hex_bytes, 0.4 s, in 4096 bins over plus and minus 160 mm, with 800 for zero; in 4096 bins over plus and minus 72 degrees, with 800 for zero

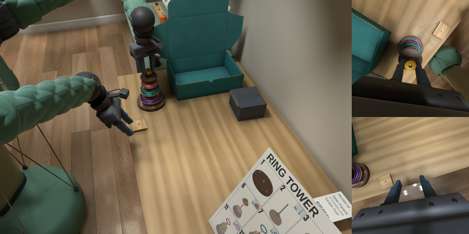R -175 691 707, 49 87 7, 15 0 -99, 48. L -127 648 983, 0 100 0, -85 0 -52, 28. Base. Camera 816, -2 68 74, 100 2 0

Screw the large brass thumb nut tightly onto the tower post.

8008008008008008008F57FE7FF8098067F642AA47800800800
